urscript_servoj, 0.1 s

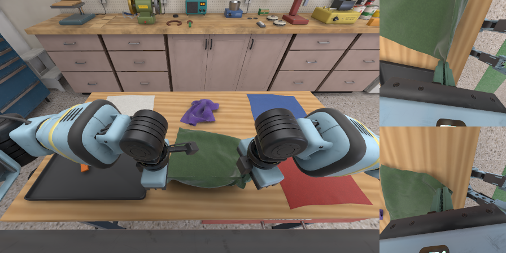R joints 86 43 -70 135 77 -105 163, 339 -165 943, 2 -1 -100, -97 -24 -2, 4. L joints 96 28 -81 129 78 -98 8, 335 74 943, 2 -2 -100, -100 1 -2, 2. Torso joints 448. Base. Head 0 49. Camera 168 0 1360, 66 0 -75, 0 -100 0
servoj([1.4979, 0.7524, -1.2157, 2.3624, 1.3381, -1.8358, 2.8492]) # right
rq_move(246) # right
servoj([1.6760, 0.4959, -1.4212, 2.2503, 1.3680, -1.7129, 0.1418]) # left
rq_move(251) # left
set_torso([0.448])
set_base([0.000, 0.000, 0.0000])
set_head([-0.0012, 0.8492])

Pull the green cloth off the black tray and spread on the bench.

servoj([1.4551, 0.7616, -1.2663, 2.3992, 1.2917, -1.8138, 2.8733]) # right
rq_move(241) # right
servoj([1.6284, 0.4908, -1.4629, 2.2795, 1.3287, -1.7032, 0.1793]) # left
rq_move(255) # left
set_torso([0.449])
